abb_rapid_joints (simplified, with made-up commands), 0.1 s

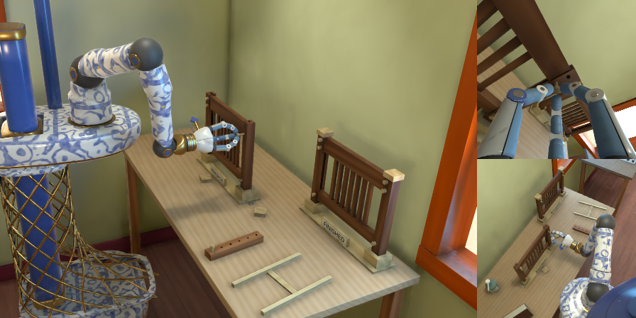R joints 62 63 14 126 -61 -83 46, 517 -191 955, 99 13 0, 11 -86 50, 13, tips 0 -14 146, 13 8 146, -12 7 146. Torso joints 591. Base. Camera 5 -1686 1635, 30 85 -44, 95 -32 4
MoveAbsJ [62.1,63.2,14.4,126.3,-61.3,-82.9,46.5], v10, fine, tool0;
g_MoveTo 12.9;
Set_thumb [0.0,-14.1,145.7];
Set_index [13.2,7.9,145.8];
Set_middle [-12.0,6.8,146.2];
Set_torso [591.0];
Set_base [0.0,0.0,0.0];

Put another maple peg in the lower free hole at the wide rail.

MoveAbsJ [62.7,61.6,13.4,127.7,-62.3,-82.0,47.1], v80, fine, tool0;
g_MoveTo 16.0;
Set_thumb [0.0,-16.1,146.4];
Set_index [13.8,8.2,145.8];
Set_middle [-13.5,7.5,146.3];
